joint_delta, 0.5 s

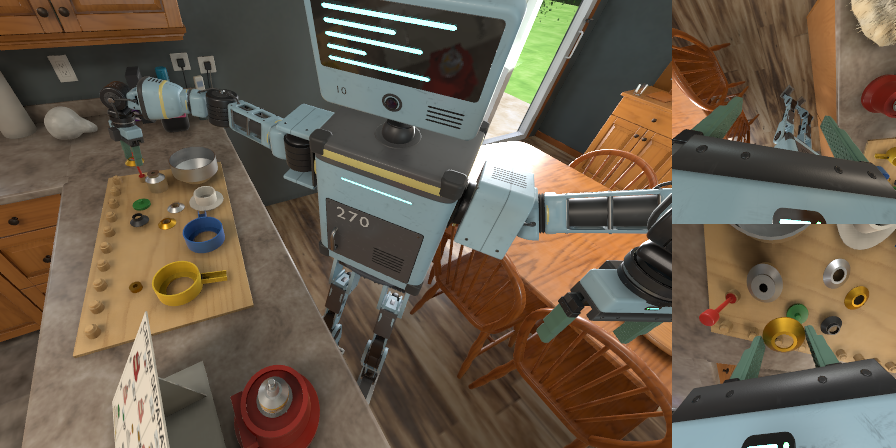R joints 92 104 -78 51 -87 89 136, 143 -851 178, 13 -3 -99, 16 99 -1, 57. L joints 17 116 23 115 128 -104 63, 272 404 387, 0 0 -100, 49 -87 0, 110. Torso joints 514. Base. Camera 652 164 797, -66 -30 -69, -47 88 6

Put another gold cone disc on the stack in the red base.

R489508565547477548502495 B500500500
